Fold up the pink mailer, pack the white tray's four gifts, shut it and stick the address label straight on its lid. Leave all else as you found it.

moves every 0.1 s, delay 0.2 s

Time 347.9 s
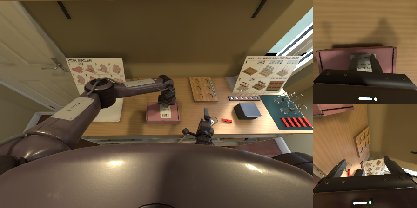C560 R571642315533540585500409542110e596598202 L519670351503597525599500487032e451578311 E500560

L498496466
L498505474
L499512489
L499510498
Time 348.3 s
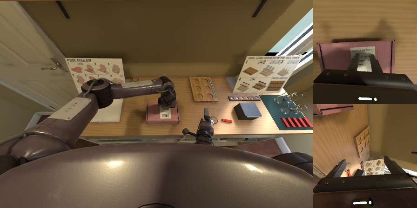C560 R571642314533540585500410543110e596598201 L519668342503597524599500487032e447579309 E500560

L499503500
L499497499
R499500500 L499491496
L499490479e496498501
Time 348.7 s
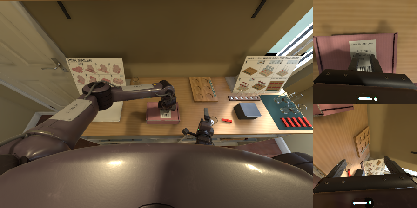C560 R571642315533540585500410543110e596598202 L519670340503597524599500487032e447581309 E500560

L499496464
L499506472
L499513488
L499510498
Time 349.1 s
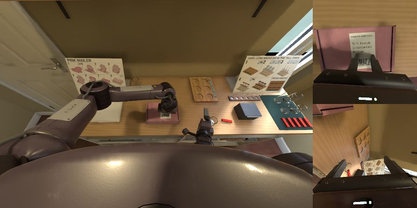C560 R571642314533540585500410543110e596598201 L519668330503597524599500487032e445582308 E500560

hold
hold
hold
hold
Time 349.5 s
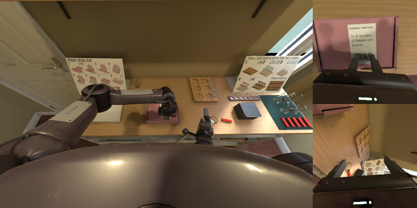C560 R571642315533540585500410543110e596598202 L519670330503597524599500487032e446583308 E500560

hold
hold
R499499500
R498499500
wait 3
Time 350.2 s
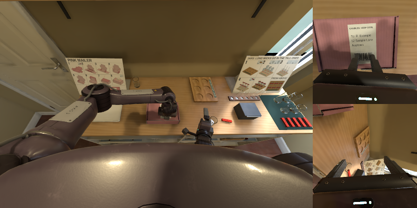C560 R571642315533540585500410543110e596598202 L519670330503597524599500487032e446583308 E500560

L499488499
L496473499500500500540
L482465499500501500540
L465469497500501500540e466477508
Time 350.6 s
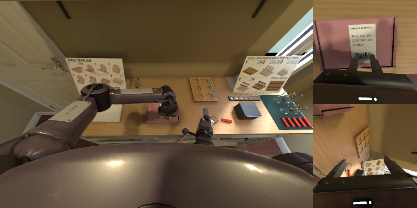C560 R570642315533540585500410543110e595598202 L519665329503597524599500487032e444581308 E500560

L452480497500500500540e456475505
L445490498500499500540e450483496
L444495498500500500540e447490488
L445495498500500500538e448490483
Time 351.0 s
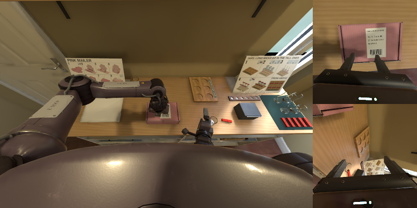C560 R570642315533540585500409543110e595598202 L500656328503597524599500487072e426573309 E500560

L445495498
L446494498
L447495497
L449495497
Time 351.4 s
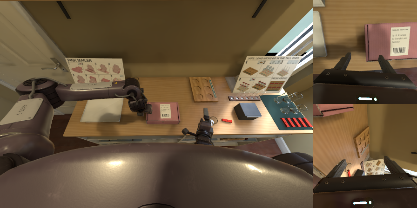C560 R571642315533540585500410543110e596598202 L476654328503597525599500487094e403569299 E500560

L457496498
L469497499e478489479
L484498499
L496499500
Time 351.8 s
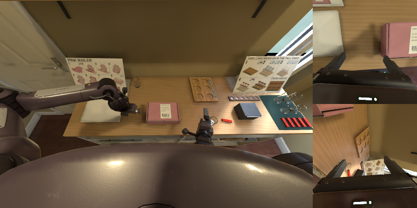C560 R571642315533540585500410543110e597598202 L459652327503597524599500487110e391565289 E500560

hold
hold
hold
hold
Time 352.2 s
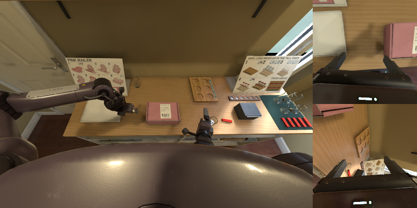C560 R571642315533540585500410543110e596598202 L457652327503597524599500487110e387563286 E500560

hold
hold
hold
hold
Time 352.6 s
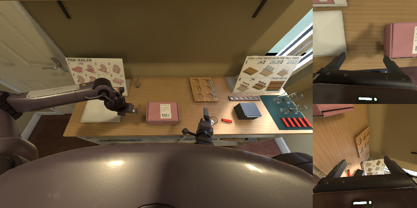C560 R571642315533540585500410543110e596598202 L457652327503597524599500487110e388563286 E500560

hold
hold
hold
hold
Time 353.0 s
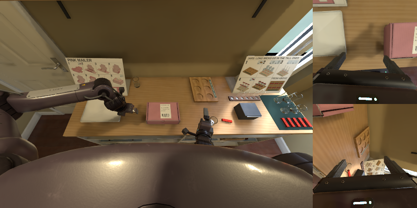C560 R571642315533540585500410543110e596598202 L457652327503597524599500487110e388563286 E500560

hold
hold
hold
hold
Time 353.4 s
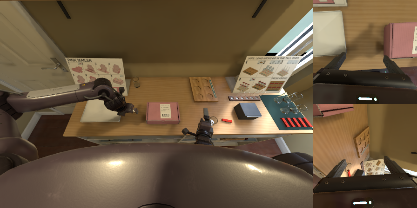C560 R571642315533540585500410543110e596598202 L457652327503597524599500487110e388563286 E500560

done
